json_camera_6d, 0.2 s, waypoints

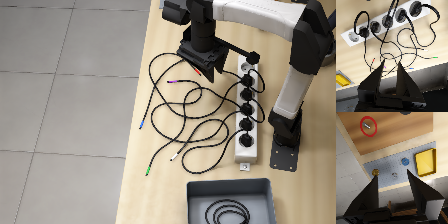R 109 -537 1671, 10 57 81, -20 81 -55, 75. L 121 -93 1319, 3 54 84, -62 67 -41, 34. Camera 2074, -6 -55 -83
{"right": {"position": [0.109, -0.537, 1.671], "rotation": [0.975, 0.110, -0.193, -0.200, 0.812, -0.549], "gripper": 0.075}, "left": {"position": [0.121, -0.093, 1.319], "rotation": [0.787, 0.508, -0.351, -0.617, 0.673, -0.407], "gripper": 0.034}}

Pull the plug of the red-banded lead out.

{"right": {"position": [0.109, -0.537, 1.671], "rotation": [0.975, 0.110, -0.193, -0.200, 0.812, -0.549], "gripper": 0.075}, "left": {"position": [0.163, -0.095, 1.320], "rotation": [0.716, 0.594, -0.366, -0.698, 0.614, -0.370], "gripper": 0.030}}
